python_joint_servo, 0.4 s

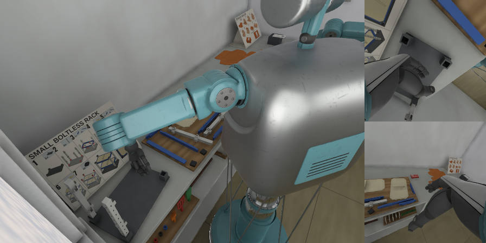R joints 57 91 -54 133 69 -50 67, 412 -301 354, 8 39 -92, 99 -15 2, 96, tips 15 -12 123, 21 106 124, 4 106 125. L joints -5 79 -26 90 86 -81 36, 171 487 108, -79 -40 -46, -32 -37 87, 34, tips 15 -23 124, 21 -71 126, 4 -72 125. Torso joints 406. Base. Camera -396 449 835, 74 -17 -65, -28 -96 -6
right.servo_j([0.989, 1.585, -0.938, 2.326, 1.196, -0.874, 1.171])
right.gripper.move(0.096)
right.move_thumb(0.015, -0.012, 0.123)
right.move_index(0.021, 0.106, 0.124)
right.move_middle(0.004, 0.106, 0.125)
left.servo_j([-0.093, 1.387, -0.461, 1.573, 1.493, -1.413, 0.634])
left.gripper.move(0.034)
left.move_thumb(0.015, -0.023, 0.124)
left.move_index(0.021, -0.071, 0.126)
left.move_middle(0.004, -0.072, 0.125)
torso.move(0.406)
base.move(0.000, 0.000, 0.000)

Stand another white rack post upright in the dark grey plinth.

right.servo_j([0.989, 1.586, -0.939, 2.326, 1.196, -0.873, 1.171])
left.servo_j([0.038, 1.267, -0.443, 1.646, 1.417, -1.416, 0.504])
left.move_thumb(0.016, -0.023, 0.124)
left.move_index(0.021, -0.071, 0.125)
